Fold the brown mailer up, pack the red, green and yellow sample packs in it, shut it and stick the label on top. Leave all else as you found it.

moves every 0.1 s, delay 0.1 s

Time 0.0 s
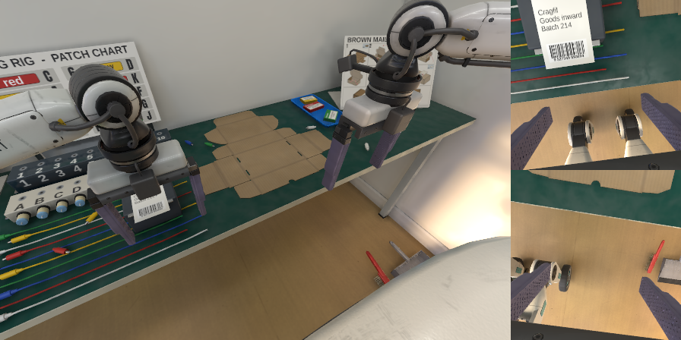C543 R550585336500600500588500547128e614516298 L454598314500600500588500547128e401537261 E472544

hold
B500500498
B499500492
B498500484
B497500476
R501500500 B496500468
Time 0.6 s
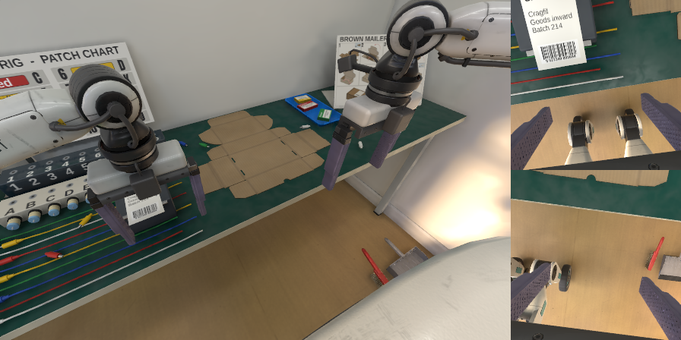C543 R550585336500600500588500547128e614516299 L454598314500600500588500547128e400537261 E472544

L501500500 B495500460
B494500453
R501500499 B493500447
B492501442
B492501436
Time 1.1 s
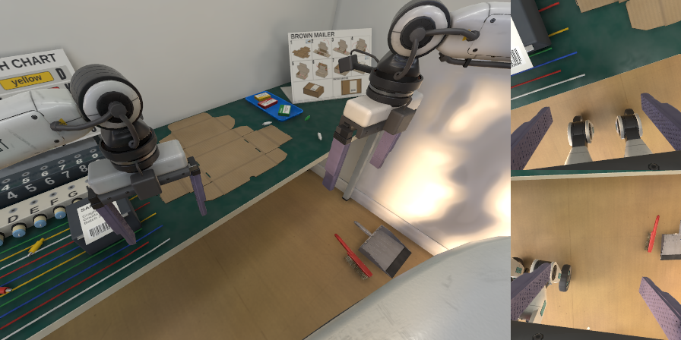C543 R550585336500600500588500547128e613517300 L454598314500600500588500547128e400537259 E472544

L500500500 B492501431
B491500427
R501500500 L501500501 B490500424
B490501422
B490501420
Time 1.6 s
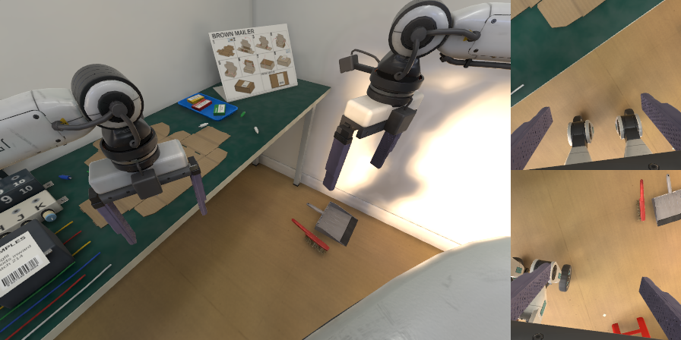C543 R550585336500600500588500547128e612517301 L455598314500600500588500547128e399537259 E472544

B490501418
B490501418
B489501419
B490500420
B490500422
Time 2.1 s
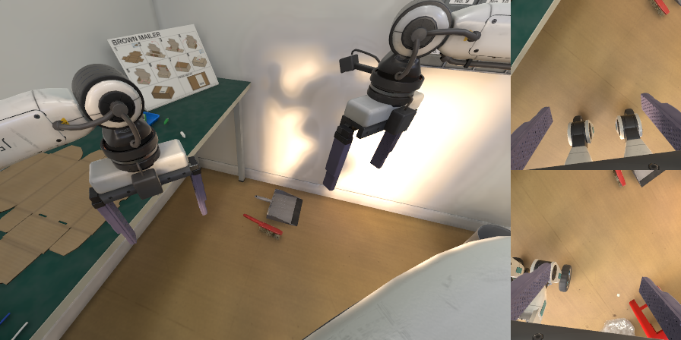C543 R550585336500600500588500547128e612517301 L455598314500600500588500547128e399537259 E472544

B491501426
B491501430
B492501434
B492500438
L499500500 B493500444
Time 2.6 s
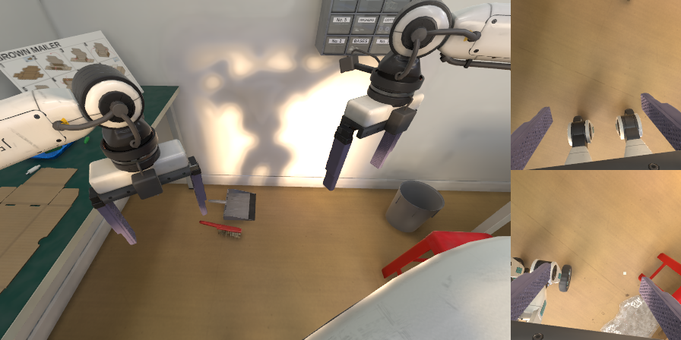C543 R550585336500600500588500547128e613517300 L455598314500600500588500547128e400537260 E472544

R499500500 B494500451
B495500458
B495500465
B496500472
R500500500 B497500480
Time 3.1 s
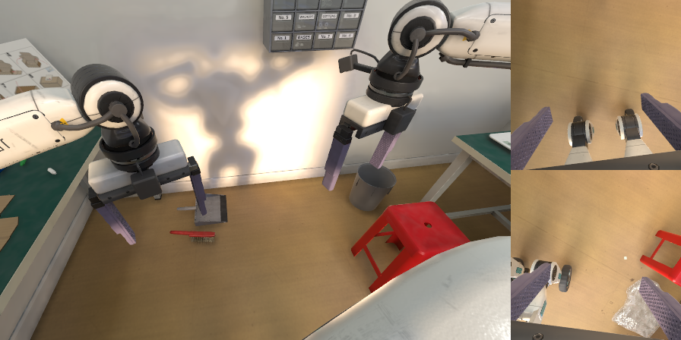C543 R550585336500600500588500547128e614517299 L454598314500600500588500547128e400537261 E472544

L499500500 B499500488
L499500499
B505500499
B513500500
B523500500
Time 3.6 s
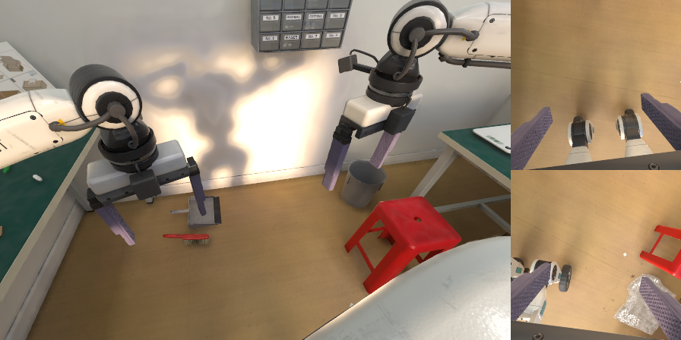C543 R550585336500600500588500547128e615517298 L454598314500600500588500547128e401537261 E472543

R499501502 B531500500
B539500500
B546500500
B552500499
B558500499
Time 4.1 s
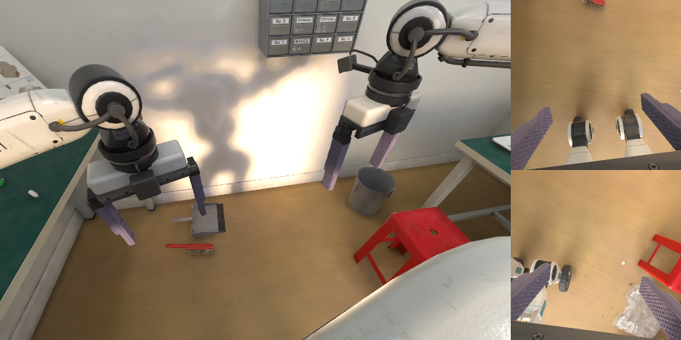C543 R550585336500600500588500547128e616516296 L454598314500600500588500547128e402537259 E472543

R500500500 B562500500
B565500500
B567500500
B569500500
B569500500
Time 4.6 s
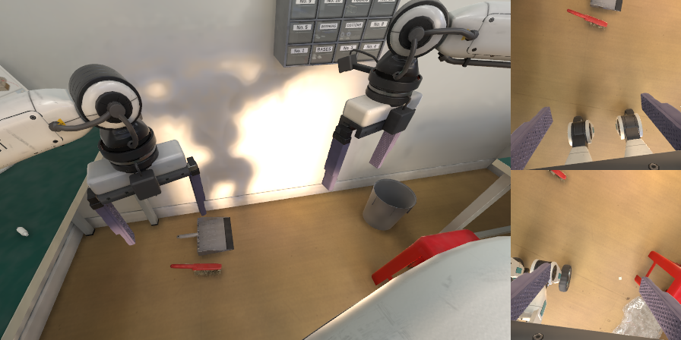C543 R550585336500600500588500547128e616516294 L454598314500600500588500547128e402537258 E472544

B567500499
L500500500 B565500499
B561500500
B556500500
B551500500
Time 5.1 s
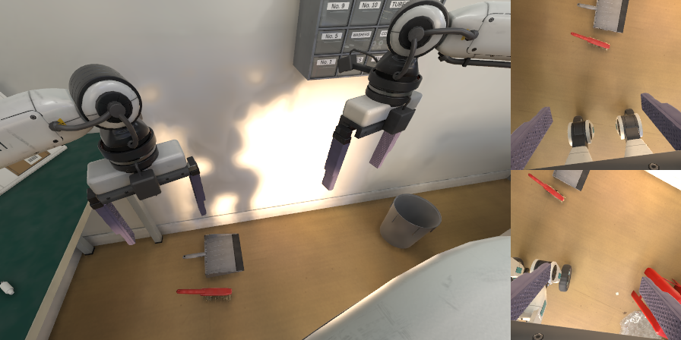C543 R550585336500600500588500547128e616516295 L454598314500600500588500547128e402537258 E472544

B545500500
B537500500
B529500500
B521500500
B513500500
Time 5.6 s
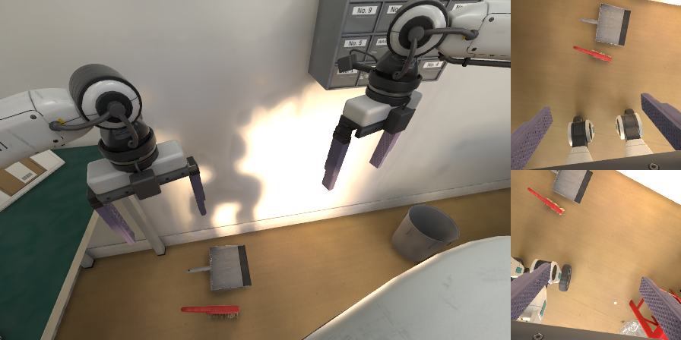C543 R550585336500600500588500547128e615516297 L454598314500600500588500547128e401537260 E472544

hold
B500500505
B499500512
B500500520
B501500528
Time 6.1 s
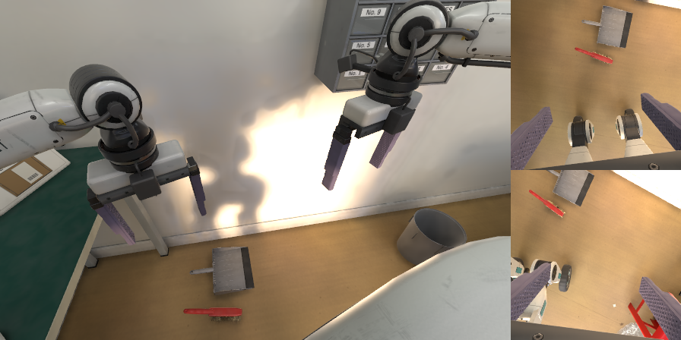C543 R550585336500600500588500547128e615516297 L454598314500600500588500547128e401537262 E472543

R499500500 L499500500 B501500535
B500500542
B500500549
B500500555
R499500501 B500500560
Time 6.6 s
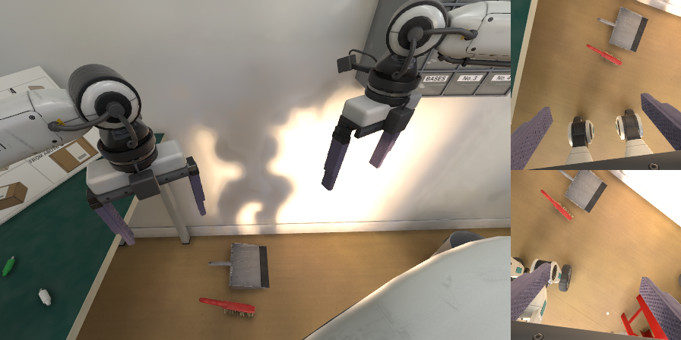C543 R549585336500600500588500547128e616516296 L454598314500600500588500547128e401537264 E472544

B500500565
L499500499 B500500570
B500500573
B500500576
B500500579
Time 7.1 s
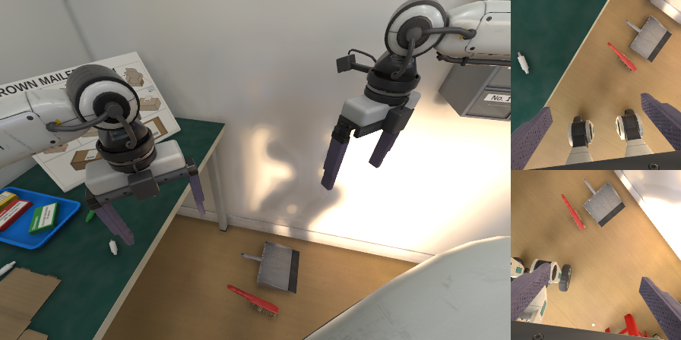C543 R549585336500600500588500547128e616515295 L454598313500600500588500547128e401537264 E472544

B500500581
R499500500 B500500582
B500500582
B500500582
B500500581
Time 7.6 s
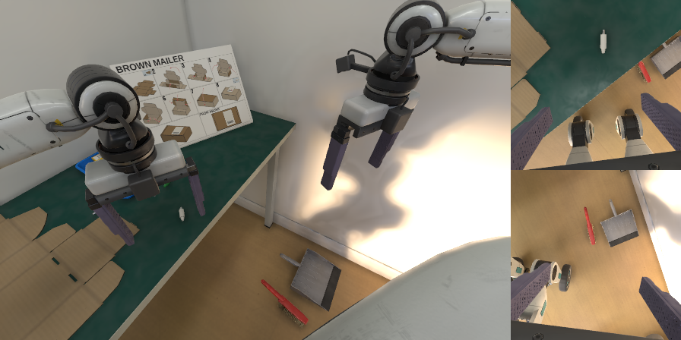C543 R549585336500600500588500547128e616515295 L454598313500600500588500547128e402537264 E472544

B500500579
B500500576
B500500572
B500500569
B500500564
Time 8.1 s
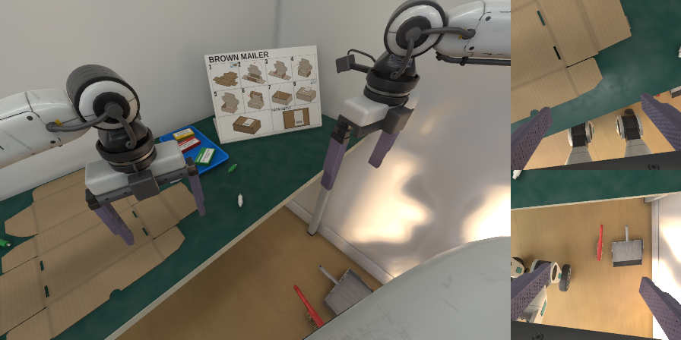C543 R549585336500600500588500547128e616515295 L454598313500600500588500547128e401537264 E472544

B500500559
R501500500 B500500553
L501500500 B500500547
B500500540
B500500533
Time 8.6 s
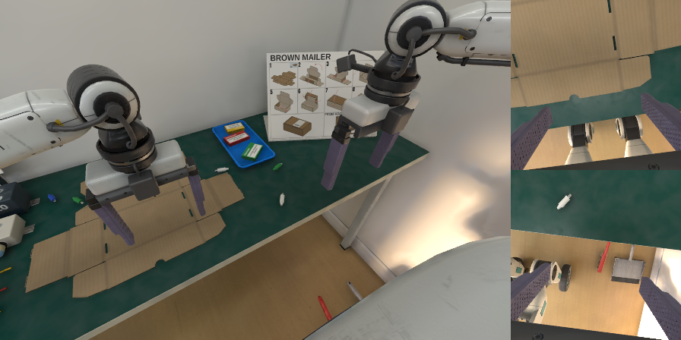C543 R549585336500600500588500547128e615515296 L454598313500600500588500547128e401537263 E472544

L500500501 B500500526
R501500499 B500500519
B500500511
R501500500 L501500500
hold
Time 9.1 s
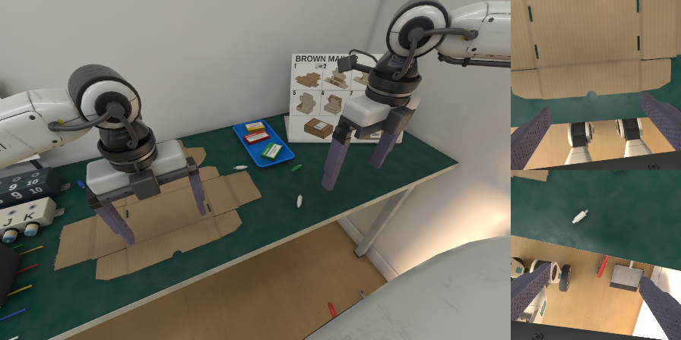C543 R549585336500600500588500547128e614516298 L454598314500600500588500547128e400537261 E472544

hold
hold
hold
R500503500e500503500 L500503500e500503500
R500511500e500511500 L500511500e500511500
R500519500e500518500 L500519500e500519500
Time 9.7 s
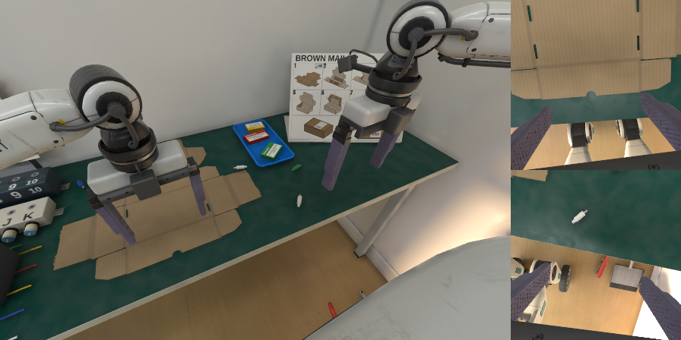C543 R550585336500600500588500547128e614516298 L454598314500600500588500547128e401537261 E472544

R500521500e500521500 L500521500e500521500
R500518500e500519500 L500518500e500519500
R500511500e500513500 L500511500e500512500
R500504500 L500504500
hold
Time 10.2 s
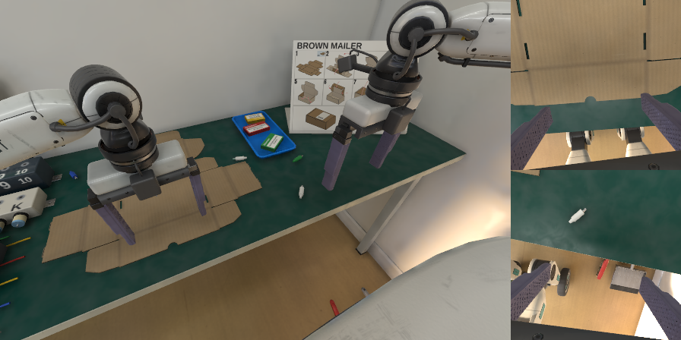C543 R550585336500600500588500547128e614516298 L454598314500600500588500547128e401537261 E472544

hold
hold
hold
E507501
E530506
E560512
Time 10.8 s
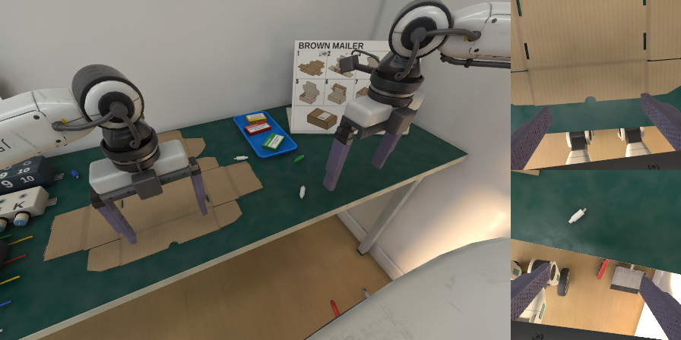C543 R551585335500600500589500546128e616516296 L456598314500600500589500546128e401537263 E473544

E583517
E587518
E568514
hold
hold
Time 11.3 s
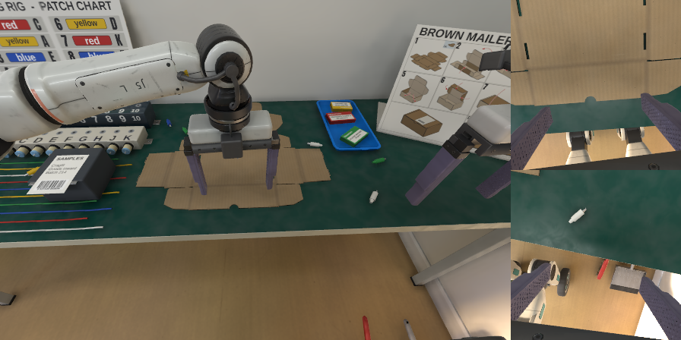C548 R586584308500600500600500509128e631515247 L490597325500600500600500509128e420536298 E495548

hold
hold
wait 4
R501500501500501500500
R502500502501502501500
R504501503501503502500
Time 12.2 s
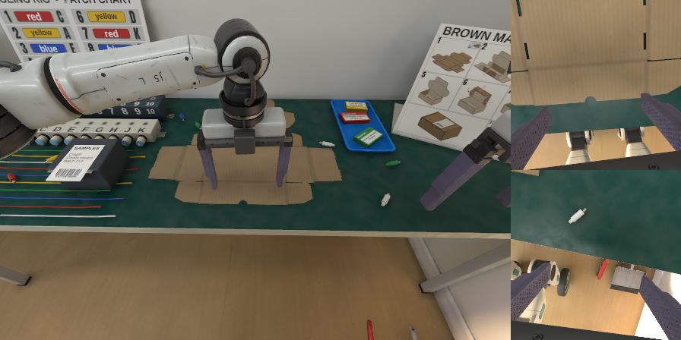C548 R589584305500600500600500505128e631515243 L493597325500600500600500505128e422536301 E497549

R505502504501504503500e503509496
R505502505502506504500e504510492
R506503507503507505500e504514493
R506504508503507505500e505519494
R505506509502507506500e504520497
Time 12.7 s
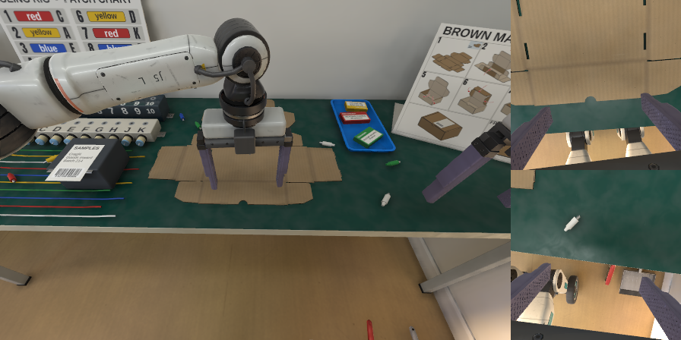C548 R592584308493600504600507495128e633521240 L493597325500600500600500505128e422536301 E497549

R503507511502508507500e504524498
R502508513502508508500
R499510514502507508500e503527503
R494511516502506508500e500529506
R490511519502505508500e499530512
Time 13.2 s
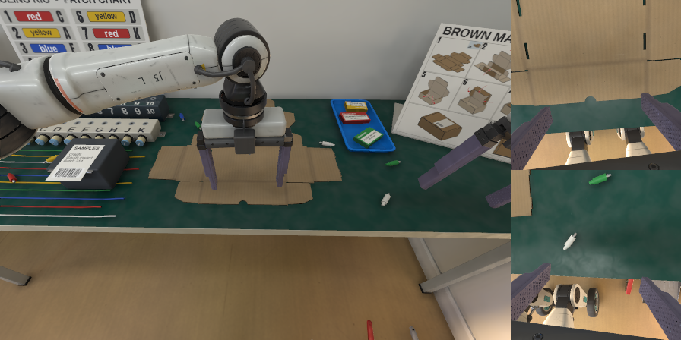C548 R593588314480598509596521482128e635534239 L493597325500600500600500505128e422536301 E497549

R486511521501504508500e497528515
R481510524501503508500e494527521
R476509525501501507500e492524525
R472507526501500505500e490519528
R468503527501498504500e487515533
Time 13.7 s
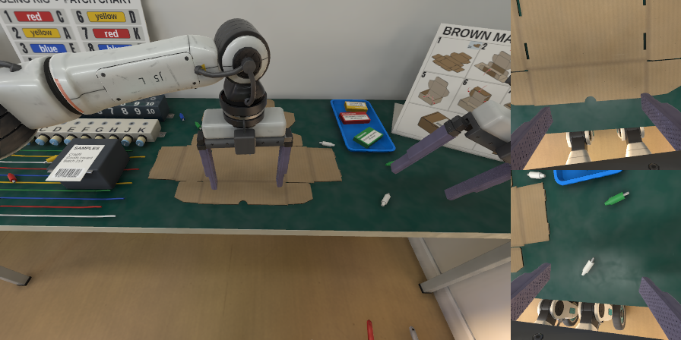C548 R584594326466593513590536476128e633550249 L493597325500600500600500505128e422536301 E497549

R465501528501497503500e485510535
R463499529502497501500e483506536
R463495528503496499500e481500537
R463492526503495497500e480495536
R465490525503495495500e478489536
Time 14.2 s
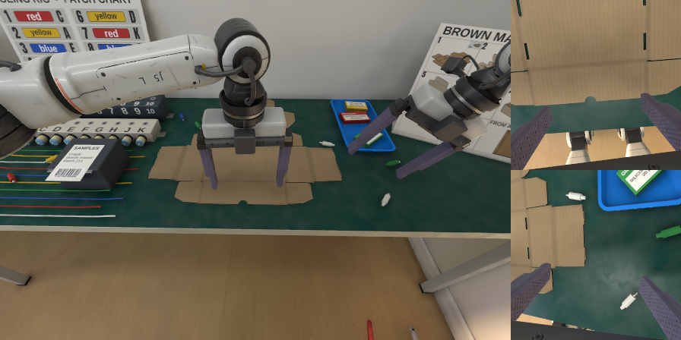C548 R565594341463592512590539482128e623555270 L493597325500600500600500505128e422536301 E497549

R467488525504495494500e478484533
R470485523505496493500e478479530
R474483521506496491500e478475527
R478482520506497490500e478476523
R481481519506498491500e479475520
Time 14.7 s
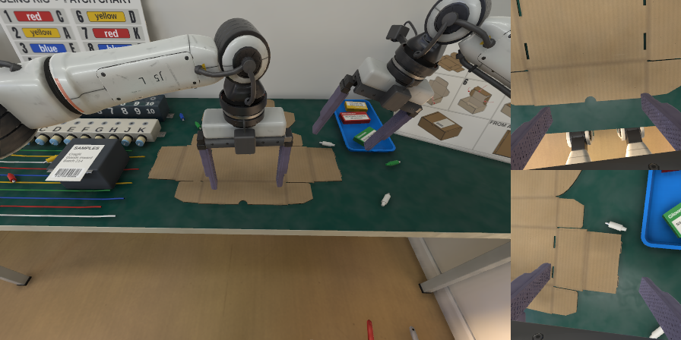C548 R547587354474595516596528493128e611545288 L493597325500600500600500505128e422536301 E497549

R484481518507498491500e481474515
R488481516507498490500e482475512
R491481514506499491500e484476509
R494483512506500492500e484479508
R495484510505500493500e486482506
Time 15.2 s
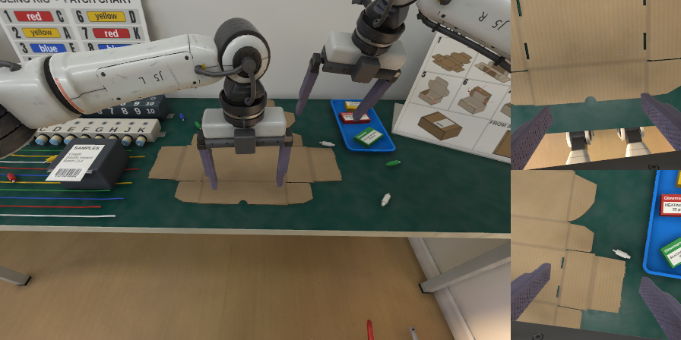C548 R540577363491596526600510499128e599531297 L493597325500600500600500505128e422536301 E497549

R496487508504500495500e490484503
R497490507504500496500
R498494506503500497500
R498498504
R499499501501501500500
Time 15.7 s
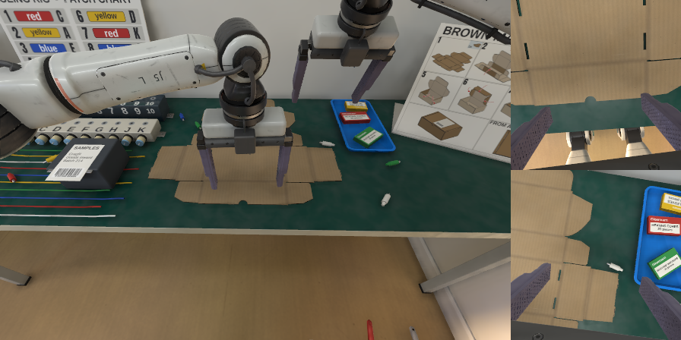C548 R538570368500594534600500499128e594524299 L493597325500600500600500505128e422536301 E497549

R500500500
R500500500500500500500
hold
R500507502500500500460 L495501506501500500460
R501526510500500500460 L481503522504501500460
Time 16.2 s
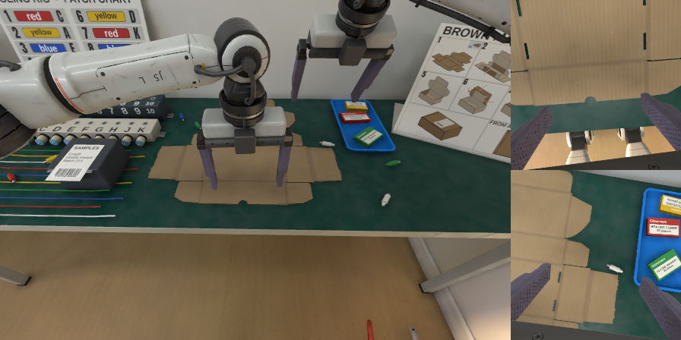C548 R537570368501594534600500499128e593524299 L493597325500600500600500505128e422536301 E497549

R501544518500500500460 L468505537506501500460
R501551521500500500460 L463506544507501500460
R501550520500500500460 L463506544508502501460
R501549520501499500460 L464505543508502501460
R501544518501499500460 L463505543508501500460
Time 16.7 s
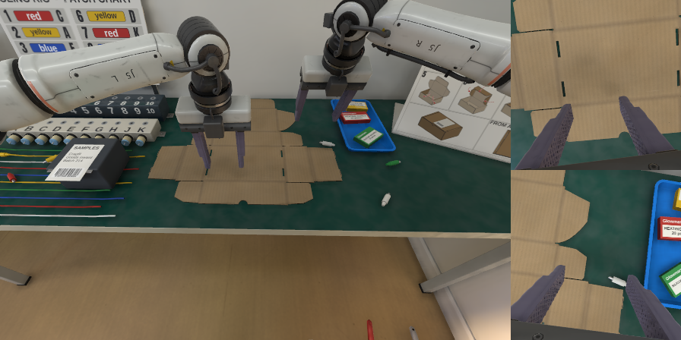C548 R538592377501594533600500498088e591533302 L477599344500599511600500503057e413536298 E497549

R500525510501500500460 L463506544508501500463
R500506502500500500460 L463506543508501500500
R500499500500500500469 L464505543508501500500
L464504543509502500500
L463505544509502500500
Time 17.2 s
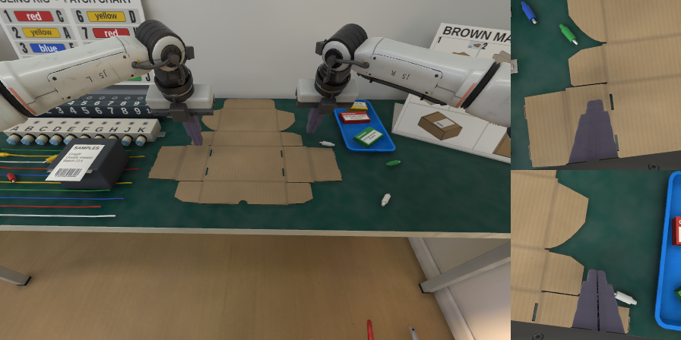C548 R538604382501594534600500499000e588539303 L457602368500597524600500500000e406539296 E497549

L468504538508501500500
L483502521
L496500506
hold
hold
